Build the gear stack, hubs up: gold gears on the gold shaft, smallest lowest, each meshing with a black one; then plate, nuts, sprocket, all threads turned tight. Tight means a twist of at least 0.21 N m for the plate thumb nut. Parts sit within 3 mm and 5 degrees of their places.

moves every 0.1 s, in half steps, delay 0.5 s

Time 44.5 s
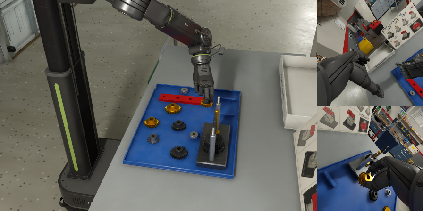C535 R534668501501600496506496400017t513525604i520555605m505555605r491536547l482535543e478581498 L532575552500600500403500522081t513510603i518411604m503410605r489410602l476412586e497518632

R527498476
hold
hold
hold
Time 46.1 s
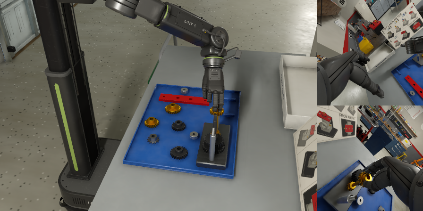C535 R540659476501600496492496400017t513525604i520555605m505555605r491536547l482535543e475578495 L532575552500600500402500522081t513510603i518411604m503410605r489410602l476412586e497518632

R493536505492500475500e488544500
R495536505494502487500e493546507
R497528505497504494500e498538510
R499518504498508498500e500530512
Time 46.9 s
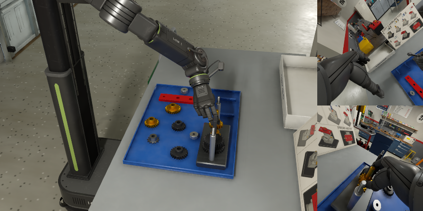C535 R539673477534593483489486402017t513525604i520556606m505554605r491536547l482535543e471588493 L532575552500600500402500522081t513510603i518411604m503410605r489410602l476412586e497518632

hold
hold
Rt500512496i499490497
hold
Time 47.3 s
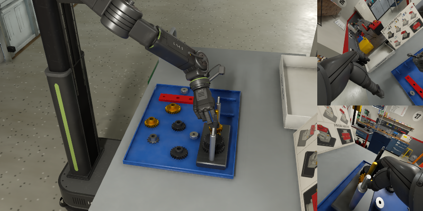C535 R539676477534592481484486402017t513525604i520556606m505554605r491536547l482535543e471592495 L532575552500600500402500522081t513510603i518411604m503410605r489410602l476412586e497518633

hold
Rt500506498i499495498m500497499
Rt501500500i499500500m500499500
Rt500499500i500501500m500501500
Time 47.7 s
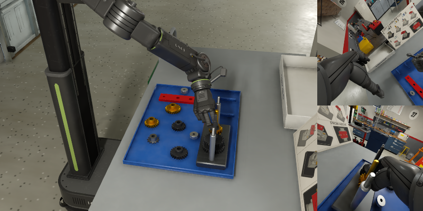C535 R539677477533592480479486403017t513525604i520556606m505555605r491536547l482535543e472594497 L532575552500600500402500522081t513510603i518411604m503410605r489410602l476412586e497518632

R498498502t500498500i500502500m500502500
Rt500498500i500502500m500502500
Rt500497500i500503500m500503500
Rt500494500i500504500m500505500r500500501l500500501
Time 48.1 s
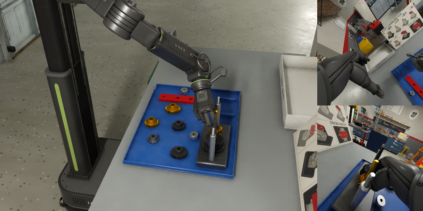C535 R539677477533592480479486403018t513525604i520556606m505555605r491536547l482535543e472594497 L532575552500600500402500522081t513510603i518411604m503410605r489410602l476412586e497518633

Rm500504500r500498505l501498503
Rr500499504l501498504
Rl500499502
R492490503i500499499r500500502l500500501
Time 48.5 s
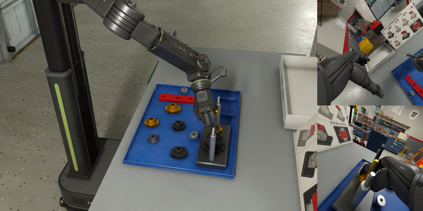C535 R539677477533592480480486403022t513523604i520558606m505557605r491536547l482535543e472594497 L532575552500600500402500522081t513510603i518411604m503410605r489410602l476412586e497518633

R481474505l500500501
R458470503501500504500r500500502
R427476497503498508500r500500502l500500501e458466454
R406490482509494519500l500500501
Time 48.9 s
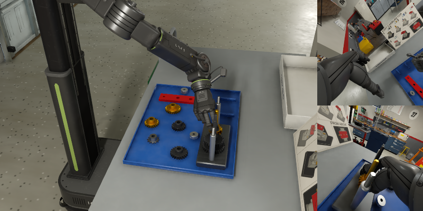C535 R539677477533592480480486403032t513518604i520562606m505561605r492534551l482533546e472594497 L532575552500600500402500522081t513510603i518411604m503410605r489410602l476412586e497518632

R402504459515490532500l500500501
R408514443519488542500r500500501l500500501
R419520436519488544500l500500501
R437526447516490536500r500499501
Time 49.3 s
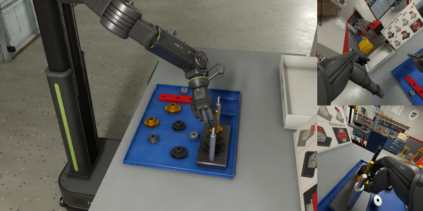C535 R536674477532592480480486403032t513517604i520561605m505562605r492534553l482533548e469591493 L532575552500600500402500522081t513510603i518411604m503410605r489410602l476412586e497518632

R459534468510492523500l501500501
R479530485504496512500
R491518497
R496506501500500502500
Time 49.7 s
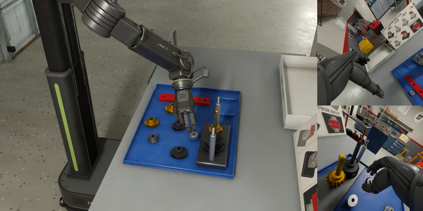C535 R519675471517598488487490401032t513517604i520561605m505562605r492534554l482533549e459586484 L532575552500600500402500522081t513510603i518411604m503410605r489410602l476412586e497518632

hold
hold
hold
R498510502t500498500i500502500m500502500
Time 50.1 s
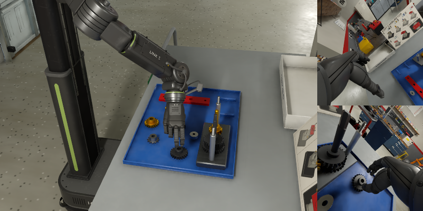C535 R510681464501600496493496400032t513517604i520561605m505562605r492534556l482533550e455587482 L532575552500600500402500522081t513510603i518411604m503410605r489410602l476412586e497518633

R498520502
R498526502e518514513
R498524502
R498522502
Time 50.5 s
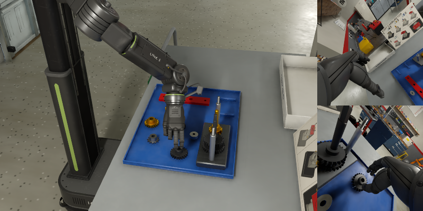C535 R510682463500600496494496400032t513517604i520561605m505562605r492534556l482533550e455587483 L532575552500600500402500522081t513510603i518411604m503410605r489410602l476412586e497518633

R498518502
R498512502
hold
hold
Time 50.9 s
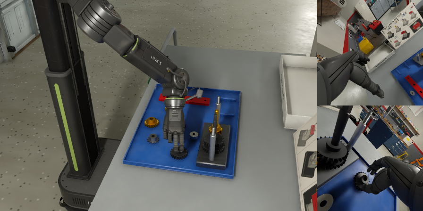C535 R510686463500600496494496400035t513516604i520563605m505563605r492534556l482533550e457589484 L532575552500600500402500522081t513510603i518411604m503410605r489410602l476412586e497518633

hold
Rt500502500i500498500m500497500
Rt500508500i500493500m500492500
Rt500511500i500489500m500489500
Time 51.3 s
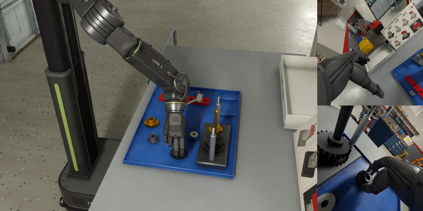C535 R510689463500600496493496400035t513516604i520563605m505563605r492534556l482533550e458591486 L532575552500600500402500522081t513510603i518411604m503410605r489410602l476412586e497518633

Rt500504499i500499500m500499499
Rt500499500i500500501m501500500
Rt500501500i499499500m500497499
Rt501508499i499495499m500494499r500500498l500500499
Rt501514497i499492498m500492498r500500497l500500498
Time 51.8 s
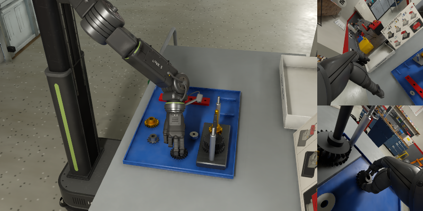C535 R510689463500600496494496400026t513520604i520559605m505558605r492534556l482533550e459591486 L532575552500600500402500522081t513510603i518411604m503410605r489410602l476412586e497518633

Rt501513496m500492497
Rt501513496i499493498m500492497r500500497l501500498
Rl501500498
Rm499492497r500500498
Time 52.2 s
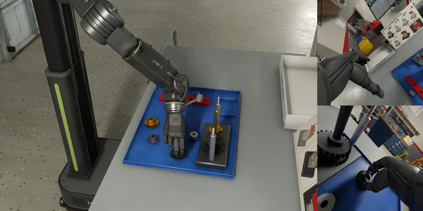C535 R510689463500600496494496400021t513523604i520556605m505556605r492533556l482533550e459591486 L532575552500600500402500522081t513510603i518411604m503410605r489410602l476412586e497518633

Rr500500498l500500498
hold
Rr500500498l500500498
hold
R498494502
R498486502
R498474502m500492497r500501499l500501499
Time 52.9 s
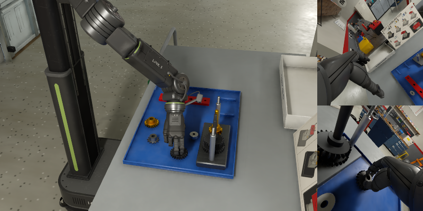C535 R510689463500600496494496400017t513525604i520555605m505555605r492533550l482533546e459591486 L532575552500600500402500522081t513510603i518411604m503410605r489410602l476412586e497518633

R498454502
R501436504
R511414506
R526400508t500513496r500501499l500501499e490450485
R540390510e505452493
